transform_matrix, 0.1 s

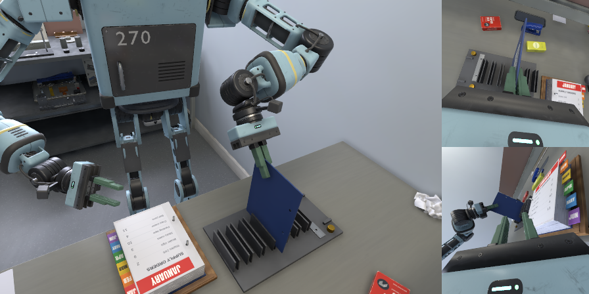R 408 -182 862, 69 72 4, 45 -38 -81, 29. L 544 152 953, 70 9 -71, 13 -99 0, 3. Base. Camera 930 -164 1385, -71 35 -61, 40 91 7
right matrix: 0.570 0.448 0.689 0.408 -0.573 -0.384 0.724 -0.182 0.589 -0.807 0.038 0.862; gripper: 0.029
left matrix: 0.700 0.126 0.703 0.544 0.088 -0.992 0.089 0.152 0.709 0.000 -0.705 0.953; gripper: 0.003
base: 0.000 0.000 0.000

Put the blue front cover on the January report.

right matrix: 0.341 0.671 0.658 0.427 -0.386 -0.539 0.749 -0.188 0.857 -0.509 0.076 0.877; gripper: 0.036
left matrix: 0.705 0.156 0.691 0.545 0.165 -0.985 0.055 0.143 0.689 0.076 -0.720 1.002; gripper: 0.000
